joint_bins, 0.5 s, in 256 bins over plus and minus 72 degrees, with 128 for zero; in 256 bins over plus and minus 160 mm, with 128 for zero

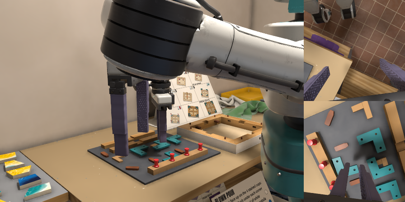R joints 85 58 -91 103 -94 86 20, 452 -297 78, -1 0 -100, 42 -91 0, 24. L joints 108 40 -89 109 107 -97 71, 405 151 241, 0 0 -100, 0 100 0, 128. Torso joints 354. Base. Camera 206 727 458, 26 -94 -23, -97 -26 -2

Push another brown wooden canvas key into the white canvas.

127 95 130 108 127 130 164 49 128 128 128 128 128 128 128 255 128 128 128 128
